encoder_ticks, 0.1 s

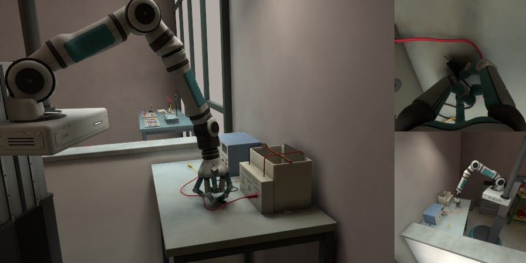R joints -29 55 102 -33 23 -77, 534 207 11, 14 -16 -98, -72 66 -22, 39, tips 0 28 100, 8 -1 132, 16 22 108, -16 22 108, -9 -1 132. Torso joints 843. Base. Camera 649 -776 464, -17 96 -20, 99 16 -5
1713,2679,3212,1672,2309,1167,39,0,28,100,8,-1,132,16,22,108,-16,22,108,-9,-1,132,843,0,0,2048

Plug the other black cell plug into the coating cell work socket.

1681,2669,3225,1616,2308,1096,39,0,28,100,1,-1,127,16,22,108,-16,22,108,-1,-1,127,843,0,0,2048
